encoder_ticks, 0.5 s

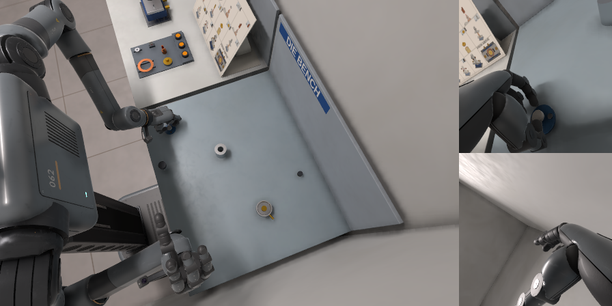R joints -32 12 -7 136 2 62 95, 303 -243 1331, 10 70 70, 26 -70 67, 96, tips 17 -13 122, 29 106 123, 6 107 125, -18 107 121. L joints 14 70 -91 121 -23 -68 126, 306 241 794, 0 1 -100, -93 -36 0, 11, tips 17 -27 108, 26 -65 109, 6 -44 75, -13 -40 67. Torso joints 773. Camera 402 -292 1772, 9 32 -94, 94 -35 -3
1682,2186,1969,3600,2069,2754,3126,96,17,-13,122,29,106,123,6,107,125,-18,107,121,2206,2843,1010,3419,1788,1270,3478,11,17,-27,108,26,-65,109,6,-44,75,-13,-40,67,773

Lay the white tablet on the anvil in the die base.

1682,2186,1969,3599,2069,2754,3126,96,17,-13,122,29,106,124,6,107,125,-18,107,121,2206,2843,1010,3419,1788,1270,3478,3,17,-32,108,25,-56,109,6,-44,74,-13,-40,67,773
